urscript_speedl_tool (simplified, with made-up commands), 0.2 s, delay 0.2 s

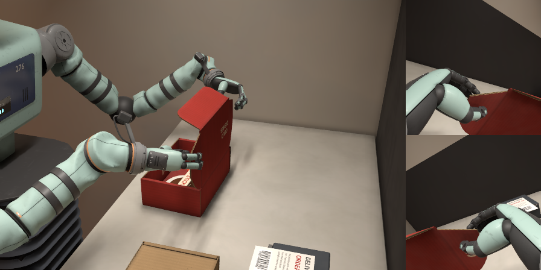R -24 478 876, 54 34 77, 82 0 -57, 19, tips 13 24 105, 18 56 105, 3 55 105. L 77 479 1172, -8 34 -94, -100 0 9, 20, tips 13 -23 104, 18 -56 105, 4 -56 105. Base. Camera 1467, 0 44 90, 100 0 0

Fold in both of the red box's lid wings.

right: speedl(in_tool([0.000, 0.000, 0.000, 0.00, 0.00, 0.00]), a=5)
right: rq_move(237)
right: set_thumb([0.000, 0.014, 0.000])
right: set_index([0.000, -0.013, 0.000])
right: set_middle([0.000, -0.016, 0.000])
left: speedl(in_tool([0.000, 0.000, 0.000, 0.00, 0.00, 0.00]), a=5)
left: rq_move(230)
left: set_thumb([0.000, -0.012, 0.000])
left: set_index([0.000, 0.016, 0.000])
left: set_middle([0.000, 0.016, 0.000])
set_base([0.000, 0.000, 0.00])
